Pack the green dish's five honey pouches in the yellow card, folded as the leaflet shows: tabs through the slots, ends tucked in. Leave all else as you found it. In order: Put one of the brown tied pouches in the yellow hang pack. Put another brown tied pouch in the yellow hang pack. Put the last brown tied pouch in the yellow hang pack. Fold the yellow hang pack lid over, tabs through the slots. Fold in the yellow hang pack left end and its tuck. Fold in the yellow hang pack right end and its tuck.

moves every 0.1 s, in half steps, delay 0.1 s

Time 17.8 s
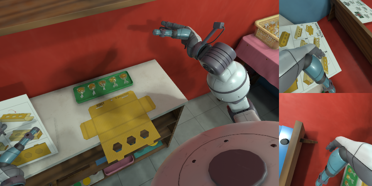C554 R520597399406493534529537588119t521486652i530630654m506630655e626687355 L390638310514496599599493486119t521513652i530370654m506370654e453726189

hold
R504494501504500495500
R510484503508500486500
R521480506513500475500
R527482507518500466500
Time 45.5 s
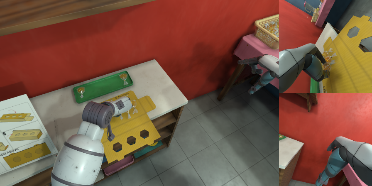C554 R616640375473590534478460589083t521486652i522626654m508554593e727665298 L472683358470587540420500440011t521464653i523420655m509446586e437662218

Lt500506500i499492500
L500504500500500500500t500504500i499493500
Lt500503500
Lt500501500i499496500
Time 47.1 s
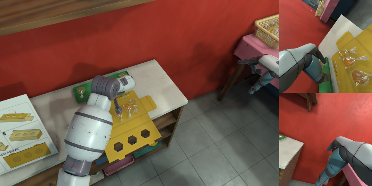C554 R616640375473590534478460589083t521486652i522626654m508554593e727664298 L475673384467587537426500433026t521474653i522410655m508446592e445657242

L517492620502490501500
L517492620503490502500
L516492615503490502500
L510494576503492502500
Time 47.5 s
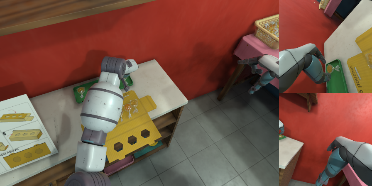C554 R616640375474590534478460589083t521486652i522626654m508554593e727664298 L478671412464587533431500427026t521475653i522410655m508446592e463650269

L504496531
hold
hold
hold
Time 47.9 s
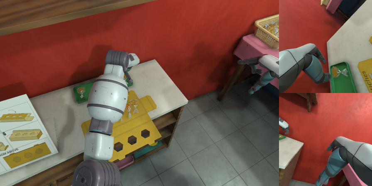C554 R616640375473590534478460589083t521486652i522626654m508554593e727665298 L478671416463587534433500426026t521475653i522409655m508446592e466648272

hold
L500502503
L500500503
hold
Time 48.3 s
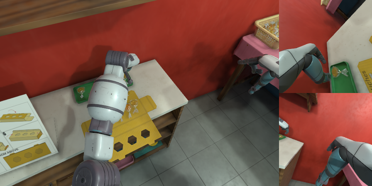C554 R616640375473590534478460589083t521486652i522626654m508554593e727665298 L478671416463587534433500426026t521475653i522409655m508446592e466649272

hold
hold
L492526501500496500500
L483550502498492499500e499514494
L480562503498492499500
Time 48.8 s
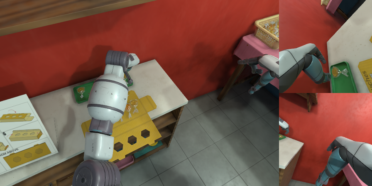C554 R616640375473590534478460589083t521486652i522626654m508554593e727665298 L478674416463587533434500425026t521475653i522409655m508446592e466650272

L482552504t500498500i500501500
L489546504502498501500t500495500i500505500
L494536505t500492500i501508500
L498520503
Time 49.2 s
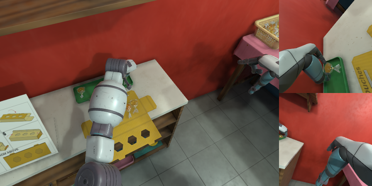C554 R616640375473590534478460589083t521486652i522626654m508554593e727665298 L474684417462587532436500423024t521473653i522411655m508446592e467653271

Lt500497500i500502500m500500499
Lt500497500i500502500m500500497
Lt501497499i501503499m501500496
Lt501496499m501500496
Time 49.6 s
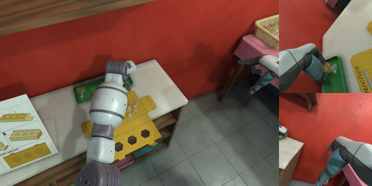C554 R616640375473590534478460589083t521486652i522626654m508554593e727665298 L474685417462586532437501423017t521469653i523416655m508446591e467654271

Lm500500497
Lm500500497
L500502497
L497476490
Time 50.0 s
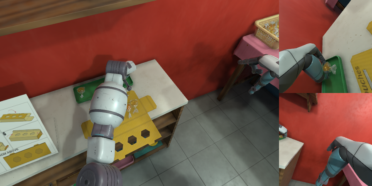C554 R616640375473590534478460589083t521486652i522626654m508554593e727665298 L474685418462586532437501423014t521466652i523417654m509446586e467654271

L496448479498502499500
L491438458500504500500
L489450434500508500500
L480472407498510499500
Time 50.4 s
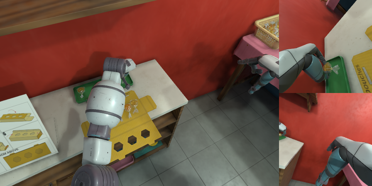C554 R616640375473590534478460589083t521486652i522626654m508554593e727665298 L473676411462586533435500424014t521466653i523417654m509446585e460653265

L476488389498512499500e428516406
L473500377498512499500e426518392
L474500372498514499500
L475504368498514499500
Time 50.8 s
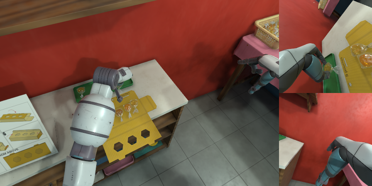C554 R616640375473590534478460589083t521486652i522626654m508554593e727665298 L469673392464586536430501429014t521466653i523417654m509446585e449655250

L475504371498514499500
L477508378498514499500
L479512389497512498500
L484526418497508498500
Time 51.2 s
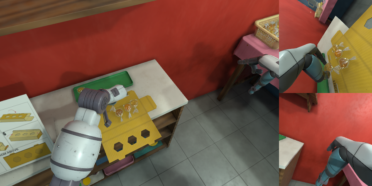C554 R616640375473590534478460589083t521486652i522626654m508554593e727665298 L464675363468586540422501437014t521466653i523417654m509446585e436659220

L490538447498506499500t500498500i500502500
L497552475t500500501i499500500m500500502e495512466
L499552492t500504500i499497500m500500505
L498536499t500506500i499495500m500500506
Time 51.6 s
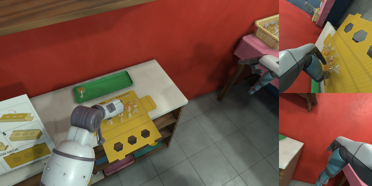C554 R616640375473590534478460589083t521486652i522626654m508554593e727665298 L463683353470586541420501440015t521467653i523416654m509446587e435662211

Li499495501m499499505
Lt500504500i499496501
Lt500502500i499496500
Lt501500500i500497500m500500501
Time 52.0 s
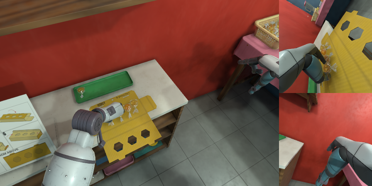C554 R616640375473590534478460589083t521486652i522626654m508554593e727665298 L462685353470586541420501439023t521473653i522412655m508446592e435663211

hold
L502504501t500499500
L502500501i500499500
L499474504498496499500t500497500i500502500m500500497
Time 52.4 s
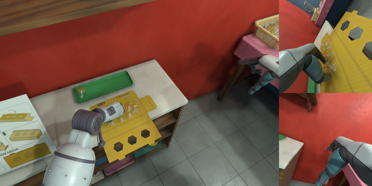C554 R616640375473590534478460589083t521486652i522626654m508554593e727665298 L462685353470586541420501439024t522473653i522411654m508446593e435663211

L494450508500492497500
L486444515500482493500t500499500i500501500
L480458517502474491500t500503500i500498500m500500501
L472474524502464487500t500504500i500496500m500500502
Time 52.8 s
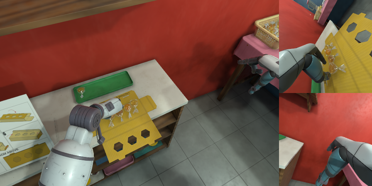C554 R616640375473590534478460589083t521486652i522626654m508554593e727665298 L461678354470587538425503434020t522470653i522413654m508446590e435660213

L468488529505458484500m500500502
L466494532503454482500t500502500i499498500
L464496531503452482500m500500501
L464494531505452484500
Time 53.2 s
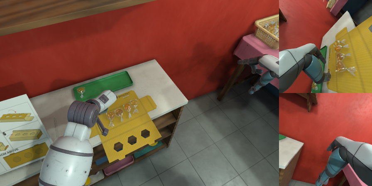C554 R616640375473590534478460589083t521486652i522626654m508554593e727665298 L454674360471591530451513414026t521474653i522409654m508446592e436662217

L464498531505452484500
L464496531505454484500e513508525
L464498531505454484500
L464496531505452484500
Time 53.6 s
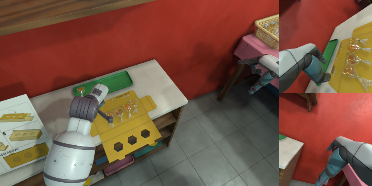C554 R616640375473590534478460589083t521486652i522626654m508554593e727665298 L447673365473593524480519404026t521474653i522409654m508446593e439664221

L464498531505452484500
L463496532505452484500
L461496531504452485500
L463496529502452484500
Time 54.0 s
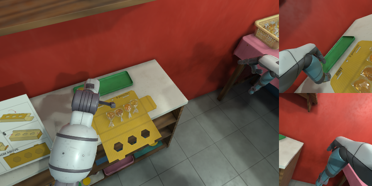C554 R616640375473590534478460589083t521486652i522626654m508554593e727665298 L440673371479596519515522404026t521475653i522409654m508446593e443666229

L463496529502452484500
L464496531504452485500e523494550
L463498529504452485500
L463496529505452484500
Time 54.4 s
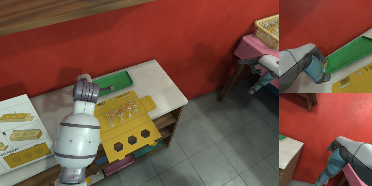C554 R616640375473590534478460589083t521486652i522626654m508554593e727665298 L432672378487598514553519418027t521475653i522409654m508446593e449665242

L463496529503454482500
L463498529502454484500
L463498529502452484500
L463496529504452485500
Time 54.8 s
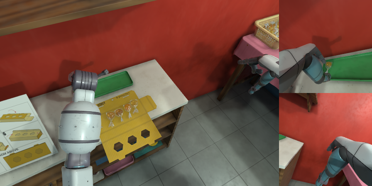C554 R616640375473590534478460589083t521486652i522626654m508554593e727665298 L424671384495599514579512440027t521475653i522409654m508446593e455662254

L463496529504452485500
L464496528502452484500e532456557
L465496526502456484500
L477498518502472491500
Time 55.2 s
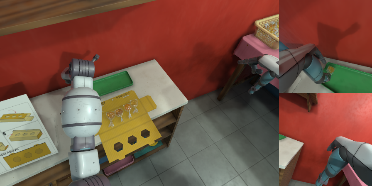C554 R616640375473590534478460589083t521486652i522626654m508554593e727665298 L417671389502599516594503466027t521475653i522409654m508446593e460656263

L492500507501488498500
hold
hold
hold
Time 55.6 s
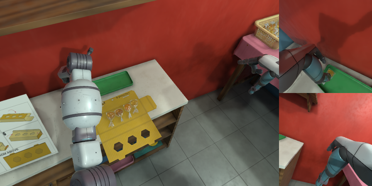C554 R616640375473590534478460589083t521486652i522626654m508554593e727665298 L415670391504598517598499479027t521475653i522409654m508446593e463652268

hold
L498502499
hold
L498500499
hold
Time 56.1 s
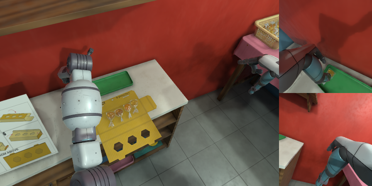C554 R616640375473590534478460589083t521486652i522626654m508554593e727665298 L415670391504598517598500479027t521475653i522409654m508446593e463652268

hold
hold
L502526501t500502500i500499500
L502552504
L502566504i500499500
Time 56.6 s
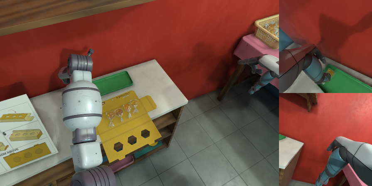C554 R616640375473590534478460589083t521486652i522626654m508554593e727665298 L415675391504598517598500479028t521476653i522409654m508446593e463654267

L501556506t500498500i500501500
L500548503t500495500i500505500
L502536501t500491500i501508500
L502520501t500490500i501510500
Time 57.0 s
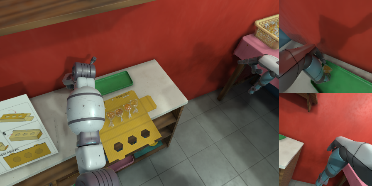C554 R616640375473590534478460589083t521486652i522626654m508554593e727665298 L415685392504598517598500479022t521471653i522413655m508446593e465659267

L502510501t500499500i500501500
Lt500498499i500503499m500500497
Lt500497499i500504499m500501496
Lm500500496
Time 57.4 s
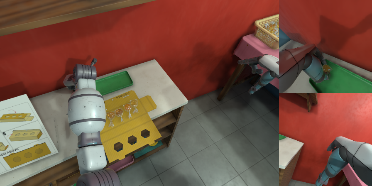C554 R616640375473590534478460589083t521486652i522626654m508554593e727665298 L415686392504598517598500479018t521469653i523416654m508446591e465659267

Lt500497500m500500496
hold
Li500501500m500500498
hold
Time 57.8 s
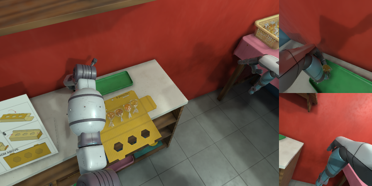C554 R616640375473590534478460589083t521486652i522626654m508554593e727665298 L415686392504598517598500479016t521468653i523418654m509446586e465659267

Lm500500499
hold
hold
hold
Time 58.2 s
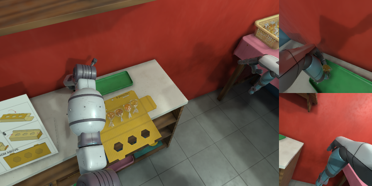C554 R616640375473590534478460589083t521486652i522626654m508554593e727665298 L415686392504598517598500479016t521468653i523418654m509446586e465659267

hold
hold
hold
Lt500497500
hold
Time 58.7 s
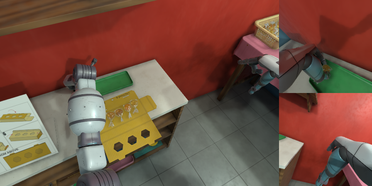C554 R616640375473590534478460589083t521486652i522626654m508554593e727665298 L415686392504598517598500479016t521468653i523418654m509446586e465659267

L501486498500502500500i500502500
L502456497500506500500
L504438491500512500500t500497500e478480489
L510442483500520500500t500496499i500503499
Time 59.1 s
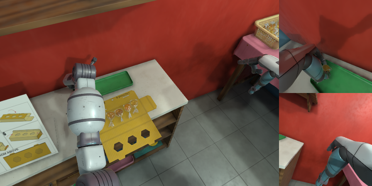C554 R616640375473590534478460589083t521486652i522626654m508554593e727665298 L415681392505598517597500476015t521467653i523418655m509446586e463657266

L517462475500530500500
L523480470500540500500
L524492465500548497500i500503500
L526498462500552497500
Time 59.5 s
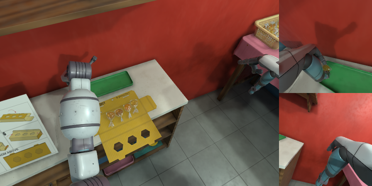C554 R616640375473590534478460589083t521486652i522626654m508554593e727665298 L419674387507598516591501458013t521466653i523418654m509446586e458659259

L529500462501552498500
L531500463501552498500e470518447
L529500462500552497500
L527500461500552497500
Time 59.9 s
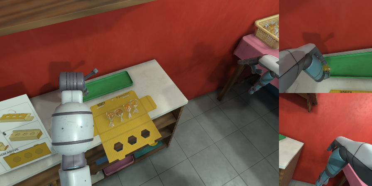C554 R616640375473590534478460589083t521486652i522626654m508554593e727665298 L425674380512599512570501428013t521466653i523419655m509446585e452665248

L529502462500552497500
L529500462500552497500
L531500463500552497500
L531500463500552497500
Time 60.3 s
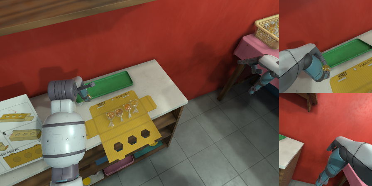C554 R616640375473590534478460589083t521486652i522626654m508554593e727665298 L432674372515599507539500408013t521466653i523419655m509446585e448667240

L531500463500552497500
L529500462500552497500
L529500462500554497500
L529500465500554497500
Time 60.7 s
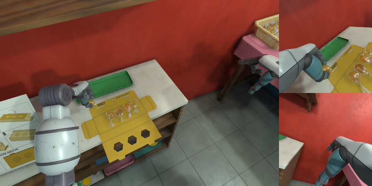C554 R616640375473590534478460589083t521486652i522626654m508554593e727665298 L438674363516599501503500400013t521466653i523419655m509446585e446667236

L529500465500552497500
L531502463500552497500
L532500461497552498500
L533500463497552498500
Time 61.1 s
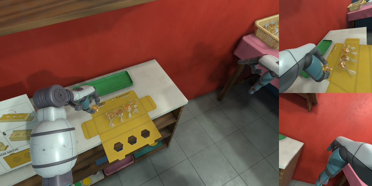C554 R616640375473590534478460589083t521486652i522626654m508554593e727665298 L444674356516599495466501406013t521466653i523419655m509446585e446667235

L532500464498552499500
L532502464498552499500
L531502466498550499500e500488513
L530506467498548499500
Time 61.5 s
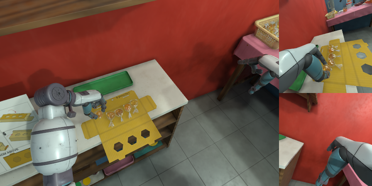C554 R616640375473590534478460589083t521486652i522626654m508554593e727665298 L452674347512599489431500427013t521466653i523419655m509446585e446666237

L523516472498540499500
L517530480497528498500e504504501
L508544489497514498500i500502500e499506492
L502552494498506499500t501502500i500498500m500500503e500512487
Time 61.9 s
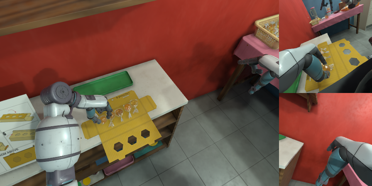C554 R616640375473590534478460589083t521486652i522626654m508554593e727665298 L456677342509599486416500445013t521465653i523419655m509446585e447666238

L501546498t500506501i499493500m500498504
Lt500507501i499493500m500498505
L502504501t500506500i499494500m500500503
Li499496500m500500502
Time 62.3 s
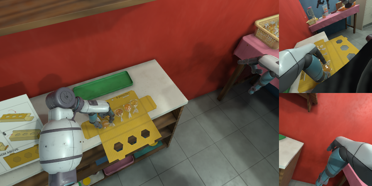C554 R616640375473590534478460589083t521486652i522626654m508554593e727665298 L456686341510598485415500448021t521471653i522413655m509444589e447668236

Lt500501500i499497500m500501502
hold
hold
hold
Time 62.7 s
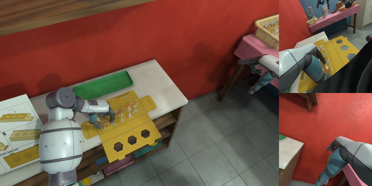C554 R616640375473590534478460589083t521486652i522626654m508554593e727665298 L456685341510598485415500448026t521474653i522409655m509445592e447668236

hold
R454508498498492496500t500503501i500497501 L502476497500496497500
R410516497496484492500t500506501i500493500 L502452494500492497500i500500499
R412514496496486492500t500509501i500490500 L500452493500490497500i500501500
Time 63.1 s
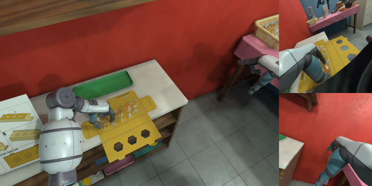C554 R610641375474591532474461588081t522488652i522623655m508554593e728654304 L457682341511598485416501446026t521474653i522409655m509445593e446667236

R447510497498492496500t500510500i500490499 L501476496500492497500
R470506497498494499500t500510500i500491500 L504492495500494497500
R476504499498494499500t500510500i500491500 L502494497500494497500i500501500
R473504499498494499500t500510500i500490495 L501494496498492496500
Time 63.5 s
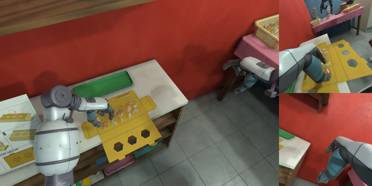C554 R599643374475592529467464587061t522501653i522610655m508554593e729638311 L457677340513598486419502441025t521474654i522410655m509445593e446667234

R471504498t500510499i501490489 L500494497499492494500
R476504499498496499500t500510494i502491485 L501496496501494496500
R478504499498496499500t501511486i502491486e486506519 L501496496500494497500
R476506499498494499500t502511482i501496492e478536523 L502496497498492499500
